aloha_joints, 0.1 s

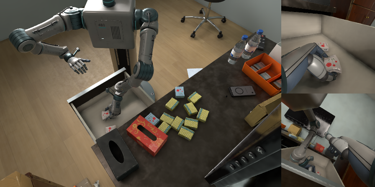R joints 103 37 -30 137 -152 132 -77, 211 -181 656, 42 65 -63, 51 40 76, 0, tips 65 96 79, 22 70 106, 5 73 112, -12 68 107, -31 62 93. L joints 73 0 28 95 -30 83 -2, 401 -57 416, 27 -65 -72, -92 -38 0, 27, tips 15 -10 122, 15 -69 123, 7 -36 85, -8 -31 76, -18 -32 68. Torso joints 587. Camera 958 257 1555, -55 -7 -83, -8 100 -3
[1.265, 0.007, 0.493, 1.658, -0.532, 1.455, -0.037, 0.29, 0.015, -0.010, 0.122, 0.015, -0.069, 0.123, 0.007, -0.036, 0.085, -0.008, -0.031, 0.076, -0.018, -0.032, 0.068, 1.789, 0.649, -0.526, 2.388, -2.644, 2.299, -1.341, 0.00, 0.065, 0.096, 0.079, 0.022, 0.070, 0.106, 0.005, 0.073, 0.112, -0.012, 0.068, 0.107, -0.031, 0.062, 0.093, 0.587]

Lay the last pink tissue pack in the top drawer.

[1.243, 0.001, 0.489, 1.625, -0.531, 1.441, -0.028, 0.13, 0.015, -0.012, 0.122, 0.016, -0.065, 0.122, 0.007, -0.036, 0.085, -0.008, -0.031, 0.075, -0.017, -0.032, 0.069, 1.788, 0.650, -0.524, 2.387, -2.645, 2.299, -1.340, 0.00, 0.065, 0.096, 0.079, 0.023, 0.071, 0.105, 0.005, 0.073, 0.112, -0.012, 0.068, 0.107, -0.030, 0.061, 0.092, 0.587]
